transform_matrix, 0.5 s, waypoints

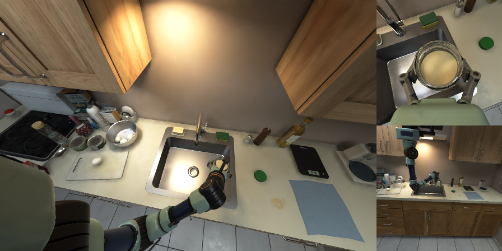R 313 328 187, 25 70 -67, 94 -34 0, 83. Base. Camera 188 74 825, -10 60 -79, 99 16 0
matrix: 0.228 0.942 0.247 0.313 0.635 -0.336 0.696 0.328 0.738 -0.002 -0.674 0.187; gripper: 0.083
base: 0.000 0.000 0.000

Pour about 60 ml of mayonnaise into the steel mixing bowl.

matrix: 0.228 0.942 0.248 0.313 0.634 -0.337 0.696 0.328 0.739 -0.001 -0.674 0.189; gripper: 0.058
base: -0.146 0.001 0.000
